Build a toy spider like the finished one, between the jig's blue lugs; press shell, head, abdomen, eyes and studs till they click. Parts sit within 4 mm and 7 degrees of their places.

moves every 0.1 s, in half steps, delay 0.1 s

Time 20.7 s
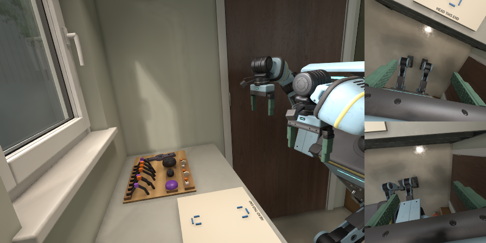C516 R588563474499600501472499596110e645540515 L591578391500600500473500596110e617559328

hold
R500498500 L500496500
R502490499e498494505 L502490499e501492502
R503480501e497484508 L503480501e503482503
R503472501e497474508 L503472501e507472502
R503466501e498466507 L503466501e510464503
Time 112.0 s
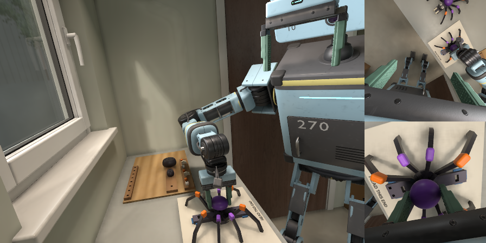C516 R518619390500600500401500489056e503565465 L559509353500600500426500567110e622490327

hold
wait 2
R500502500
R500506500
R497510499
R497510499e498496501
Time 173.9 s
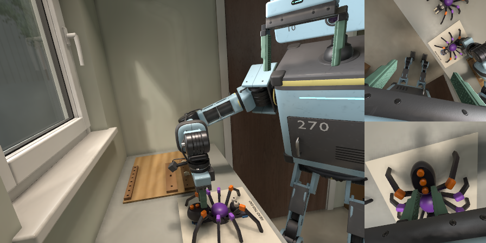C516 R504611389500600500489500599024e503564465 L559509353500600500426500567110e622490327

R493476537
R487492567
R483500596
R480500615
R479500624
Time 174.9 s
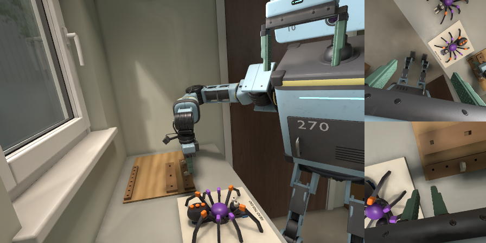C516 R495606441500600500489500599024e519530514 L559509353500600500426500567110e622490327

R478498626e569420553
R476500627
R478508626
R478518622
R483542603
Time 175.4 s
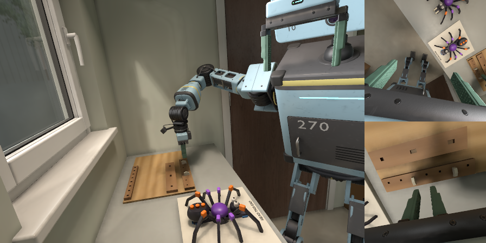C516 R489607476500600500489500599021e535513524 L559509353500600500426500567110e622490327

R486562576
R491556544
R496534519
R500514504
R502504499
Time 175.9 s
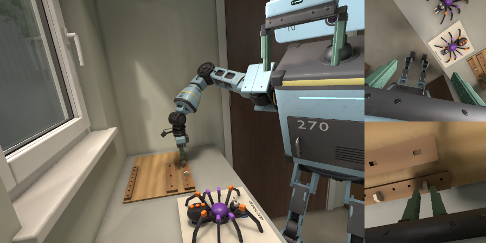C516 R486619490500600500489500599021e534515524 L559509353500600500426500567110e622490327

hold
hold
R500510500
R502522499500502500500
R502528499e491520499
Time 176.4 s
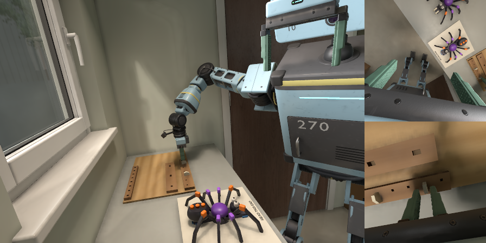C516 R486621490500600500489500599021e533516523 L559509353500600500426500567110e622490327

R499528498
R499518498
R500508500500500500479 L500500500
hold
hold
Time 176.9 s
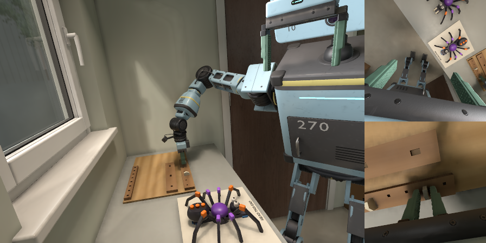C516 R486626490500600500490500599011e532519523 L559509353500600500426500567110e622490327

hold
R500498500
R500486500
R500468500
R500438496
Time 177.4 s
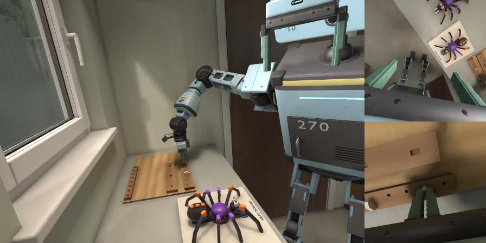C516 R486624490500600500490500599007e533517523 L559509353500600500426500567110e622490327

R502412489
R512408463
R520422435
R531454407
R541482388e468524489
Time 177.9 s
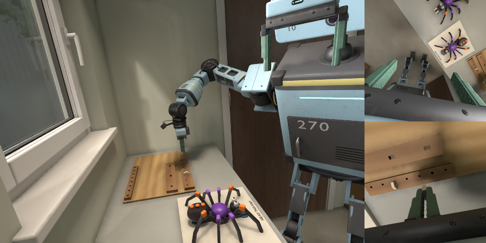C516 R490603479499600500490500599007e538510524 L559509353500600500426500567110e622490327

R547498382e452542482
R549500383e442554473
R555500385499498498500
R559500385
R562502387
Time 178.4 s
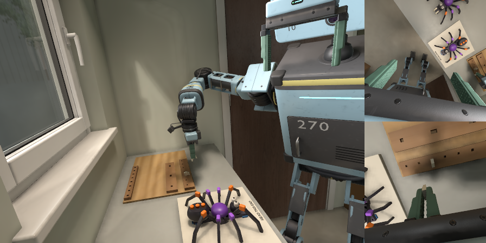C516 R504602447500600501489499599007e522526516 L559509353500600500426500567110e622490327

R564500388
R569500390
R574500391
R578500391e455606365
R580500395
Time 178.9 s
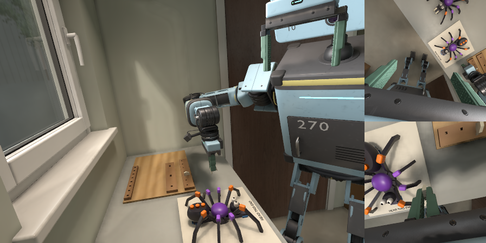C516 R523602417500600500489500599007e506558487 L559509354500600500426500567110e622490327

R575500405e481558362
R566502421e486520384
R545516449e492500428
R524536474e501508470
R509562490e508522499
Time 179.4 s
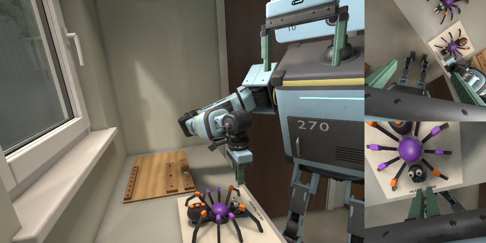C516 R539604396500600500489500599007e503566461 L559509353500600500426500567110e622490327

R504578499
R503560501
R500536500
R500516500
hold
